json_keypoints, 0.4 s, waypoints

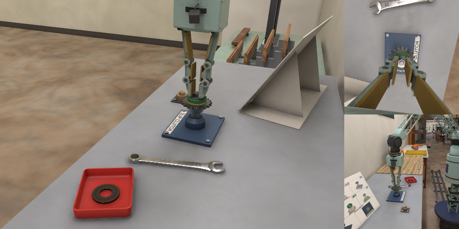R 675 660 127, 0 0 -100, -100 10 0, 19. Camera 874 -124 457, -29 84 -46, 94 33 2
{"arm": {"points": [674.9, 660.1, 247.4, 694.5, 657.9, 127.5, 655.9, 661.6, 127.4]}}

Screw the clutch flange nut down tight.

{"arm": {"points": [674.9, 660.1, 247.4, 700.6, 657.2, 127.5, 649.9, 662.4, 127.3]}}
